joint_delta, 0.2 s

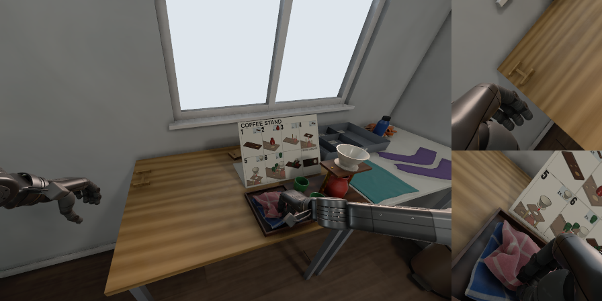R joints 98 70 -120 120 26 -41 76, 482 -287 821, 17 2 -98, 97 14 18, 0, tips 14 42 124, 22 52 126, 4 52 126, -13 47 122, -28 49 109. L joints 69 73 -54 115 70 -70 29, 478 322 953, -1 0 -100, -98 20 1, 45, tips 15 -16 125, 21 -76 125, 4 -77 125, -12 -76 121, -28 -79 109. Torso joints 245. Base. Camera 125 -13 1353, 82 -13 -55, -14 -99 1

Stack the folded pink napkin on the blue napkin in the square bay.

R500501500500499501499511t502489500i499515500m500513500r499519500l499518502 L500500500500500500500499t500500500i500500500l500500500 B500500500
